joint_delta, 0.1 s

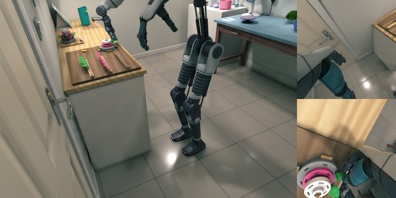R joints 83 88 -108 81 120 -76 86, 378 -635 882, -2 89 -46, -40 -43 -81, 1, tips 21 47 154, 34 69 155, 9 68 155. L joints 94 89 -79 139 78 -80 51, 419 350 1148, -30 0 -96, -96 0 30, 119, tips 22 14 152, 30 -130 154, 6 -130 154. Torso joints 553. Base. Camera 780 1089 1398, -30 -77 -56, -91 41 -7

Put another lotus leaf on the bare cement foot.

R500500500500500500500503t500498500i500502500m500502500
